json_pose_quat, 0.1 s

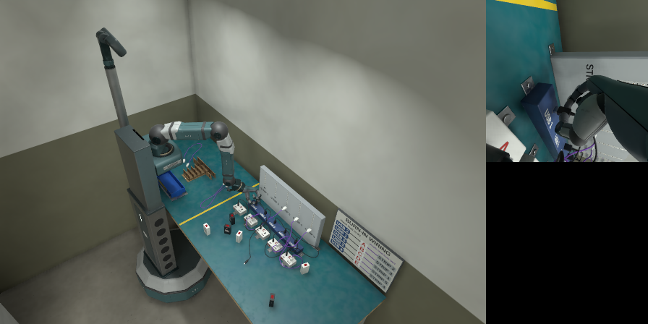R 426 -424 53, -4 -70 -72, 100 -9 3, 4, tips 18 33 107, 19 59 109, 6 45 63. Base. Camera -580 -1473 1617, 49 58 -65, 77 -64 1
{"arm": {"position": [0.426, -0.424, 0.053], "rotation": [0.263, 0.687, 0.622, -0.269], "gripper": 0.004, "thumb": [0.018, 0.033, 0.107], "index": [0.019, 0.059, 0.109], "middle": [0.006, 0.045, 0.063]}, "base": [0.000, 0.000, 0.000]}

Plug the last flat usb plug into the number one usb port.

{"arm": {"position": [0.425, -0.424, 0.049], "rotation": [0.264, 0.687, 0.622, -0.267], "gripper": 0.000, "thumb": [0.019, 0.047, 0.099], "index": [0.021, 0.044, 0.100], "middle": [0.006, 0.045, 0.062]}}
